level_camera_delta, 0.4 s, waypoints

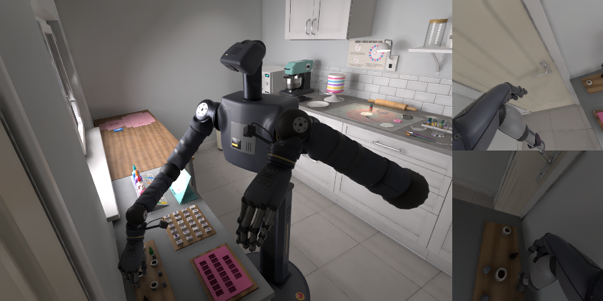R -354 770 604, 0 100 1, -9 1 -100, 21, tips 15 22 124, 15 72 125, 6 43 74, -10 40 66, -22 39 60. L 44 386 424, 0 100 0, 67 0 74, 96, tips 15 12 123, 21 -106 124, 4 -106 125, -13 -107 122, -28 -104 102. Base. Camera 860, -3 44 90, 100 7 0

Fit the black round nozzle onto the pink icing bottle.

R511518466499482499499t500500500i500500500m500500500r500500500l500500499 L499500501 B500500499
